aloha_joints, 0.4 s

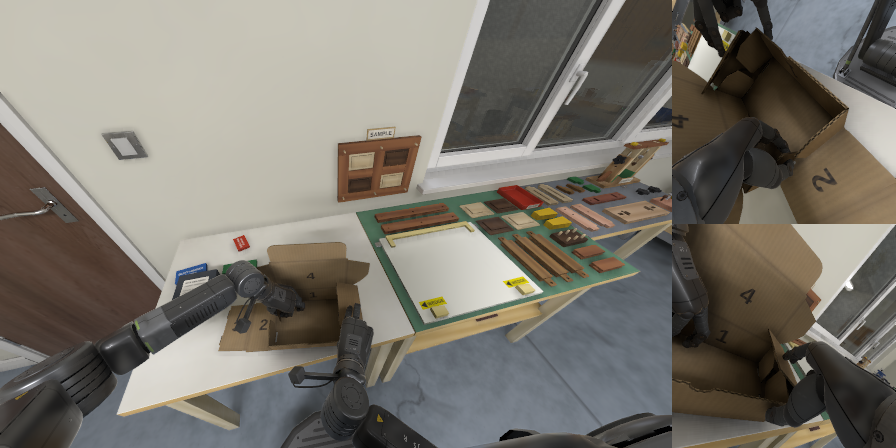R joints -12 12 -50 116 -64 -77 76, 323 -88 81, 46 -14 -88, 81 -35 48, 82, tips 14 7 126, 24 102 125, 6 107 125, -10 40 66, -22 39 60. L joints 46 32 -71 89 63 -63 -51, 430 113 30, 20 27 -94, 9 95 29, 25, tips 17 -42 122, 21 -56 121, -1 -108 122, -13 -106 122, -27 -103 103. Torso joints 389. Base. Camera 70 -11 708, 73 -11 -67, -15 -99 0
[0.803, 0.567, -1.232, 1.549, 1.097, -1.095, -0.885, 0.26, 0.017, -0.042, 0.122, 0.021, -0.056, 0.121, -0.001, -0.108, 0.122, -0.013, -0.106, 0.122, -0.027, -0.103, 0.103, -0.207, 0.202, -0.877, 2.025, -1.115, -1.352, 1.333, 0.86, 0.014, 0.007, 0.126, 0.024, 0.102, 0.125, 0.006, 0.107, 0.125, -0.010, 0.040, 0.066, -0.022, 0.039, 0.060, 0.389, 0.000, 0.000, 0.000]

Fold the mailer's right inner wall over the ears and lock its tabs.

[0.804, 0.547, -1.250, 1.521, 1.081, -1.109, -0.881, 0.10, 0.013, -0.062, 0.112, 0.020, -0.044, 0.115, -0.002, -0.115, 0.122, -0.012, -0.107, 0.122, -0.027, -0.104, 0.103, -0.207, 0.203, -0.876, 2.027, -1.110, -1.352, 1.330, 0.36, 0.018, 0.053, 0.113, 0.024, 0.098, 0.127, 0.007, 0.107, 0.125, -0.010, 0.040, 0.066, -0.022, 0.039, 0.060, 0.389, 0.000, 0.000, 0.000]
